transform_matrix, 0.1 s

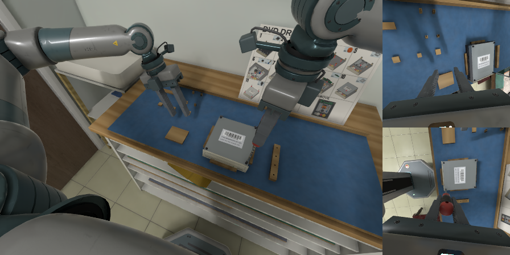R 412 -30 196, 1 -1 -100, 97 -24 1, 32. L 506 238 79, -1 -40 -92, -2 -92 40, 50. Camera 125 32 509, 59 25 -77, 39 -92 0
right matrix: 0.244 0.970 0.008 0.412 0.970 -0.244 -0.010 -0.030 -0.007 0.010 -1.000 0.196; gripper: 0.032
left matrix: 1.000 -0.023 -0.009 0.506 -0.024 -0.916 -0.401 0.238 0.001 0.401 -0.916 0.079; gripper: 0.050

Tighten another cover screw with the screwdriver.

right matrix: 0.532 0.847 0.012 0.412 0.847 -0.532 -0.011 -0.030 -0.002 0.016 -1.000 0.193; gripper: 0.023
